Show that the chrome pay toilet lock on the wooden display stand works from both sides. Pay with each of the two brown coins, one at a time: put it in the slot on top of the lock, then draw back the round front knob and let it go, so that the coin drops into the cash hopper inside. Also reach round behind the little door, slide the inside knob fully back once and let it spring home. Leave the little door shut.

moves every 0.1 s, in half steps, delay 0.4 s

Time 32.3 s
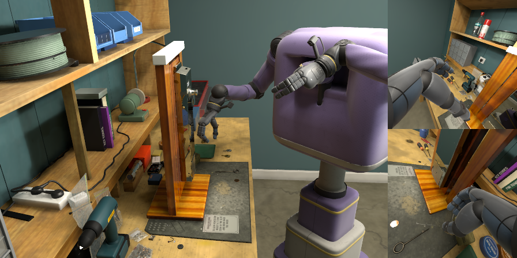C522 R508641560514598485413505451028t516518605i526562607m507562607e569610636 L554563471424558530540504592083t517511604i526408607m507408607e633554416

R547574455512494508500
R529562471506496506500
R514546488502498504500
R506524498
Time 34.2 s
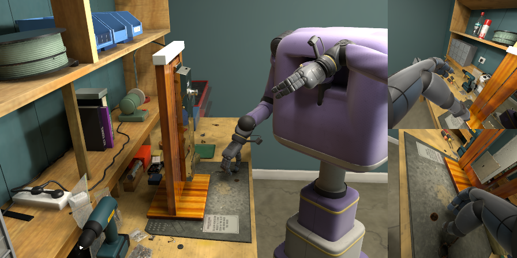C522 R528670542502600501417502444028t517518605i526562607m507562607e585622620 L554563471424558530540504592083t517511604i526408607m507408607e633554416

hold
Ri500502500m500502500
Rt500505500i500496500m500496500
R502502502
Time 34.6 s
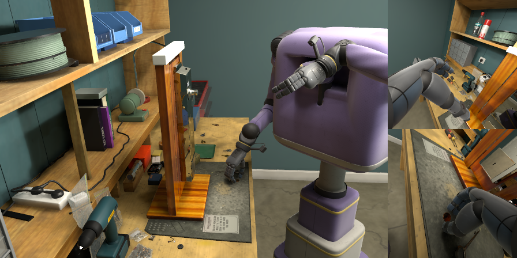C522 R531676539502600501417502444027t517518605i526561606m507561606e588624617 L554563470424558531540504592083t517511604i526408607m507408607e633554416

R502500502
Rt500504500i500495500m500495500
Rt500503500i500495500m500495500
Rt500503500i500495500m500495500
Rt500503500i500495500m500495500
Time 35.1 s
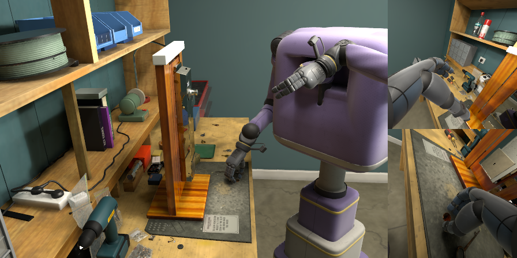C522 R531676539501600500417501444023t517521605i526560606m507560606e588624617 L554563470424558531540504592083t517511604i526408607m507408607e633554416

Rt500504500i500495500m500495500
Ri500495500m500495500
Rt500504500i500495500m500495500
Rt500504500i500495500m500495500
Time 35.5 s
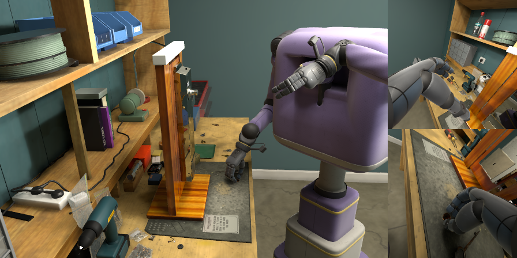C522 R531676539501600500417501444014t517525605i526555607m507555607e588624617 L554563470424558531540504592083t517511604i526408607m507408607e633554416

Rt500504500i500494500m500494500
Rt500501500i500497500m500497500
Rt500503499i500497498m500499499
Rt501507497i500496497m500498498
